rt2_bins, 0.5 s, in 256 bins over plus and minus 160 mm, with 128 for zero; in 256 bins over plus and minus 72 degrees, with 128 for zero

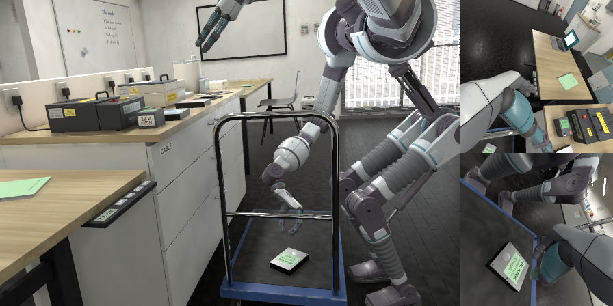R 405 -38 314, 31 38 -87, -75 66 2, 24, tips 21 36 154, 30 81 155, 6 81 154. L 666 172 1116, 63 -45 -64, -22 -88 41, 119, tips 21 14 152, 30 -130 154, 6 -130 154. Camera 651 1315 1048, -2 -96 -27, -100 4 -8

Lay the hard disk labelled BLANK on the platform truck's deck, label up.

0 130 148 89 127 129 123 116 128 114 128 128 142 128 128 141 128 128 128 128 128 128 128 0 128 128 128 128 128 128 128 128 128
